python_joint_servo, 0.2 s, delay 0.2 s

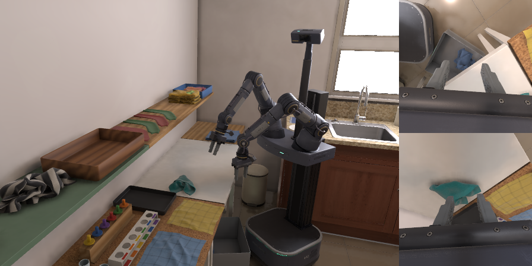R joints -33 52 -34 92 6 23 5, 591 -121 959, 38 0 -93, -1 100 0, 39. L joints -7 60 4 83 -34 46 -54, 535 96 872, 0 0 -100, 100 1 0, 55. Torso joints 592. Base. Camera 1532 1277 1670, -49 -81 -33, -86 51 1
right.servo_j([-0.579, 0.914, -0.592, 1.606, 0.110, 0.399, 0.091])
right.gripper.move(0.039)
left.servo_j([-0.126, 1.048, 0.075, 1.453, -0.598, 0.795, -0.941])
left.gripper.move(0.055)
torso.move(0.592)
base.move(0.000, 0.000, 0.000)

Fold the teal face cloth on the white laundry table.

right.servo_j([-0.504, 1.162, -0.566, 1.390, 0.151, 0.287, 0.152])
